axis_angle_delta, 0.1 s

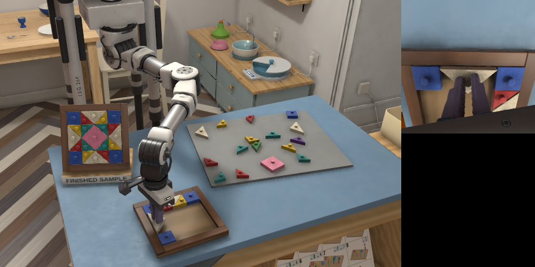R 877 -79 47, 0 1 -100, -96 -27 0, 11. Base. Camera 1786 -343 936, -77 33 -54, 39 92 1

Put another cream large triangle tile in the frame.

position: 0.0 -0.2 -0.7; gripper: 0.0
base: 0.0 0.0 0.0
